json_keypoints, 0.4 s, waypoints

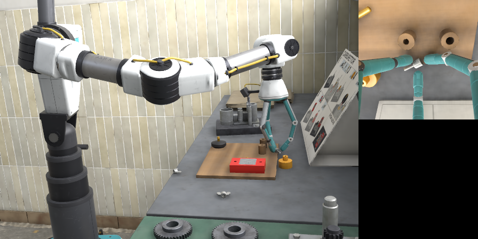R 713 -155 25, 3 -9 -100, 67 74 -5, 20, tips 0 -16 199, 15 9 200, -14 8 200. Base. Camera 555 -1408 468, -10 96 -26, 99 8 -7
{"arm": {"points": [709.2, -143.8, 144.5, 699.6, -170.0, 26.1, 726.7, -140.1, 24.2], "thumb": [0.0, -16.5, 199.4], "index": [14.5, 8.5, 199.8], "middle": [-14.4, 8.2, 199.7]}, "base": [0.0, 0.0, 0.000]}

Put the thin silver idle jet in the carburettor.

{"arm": {"points": [708.8, -143.6, 139.1, 699.0, -169.9, 20.7, 726.3, -139.6, 18.7], "thumb": [0.0, -16.4, 199.6], "index": [14.8, 8.8, 199.8], "middle": [-14.6, 8.4, 199.8]}}
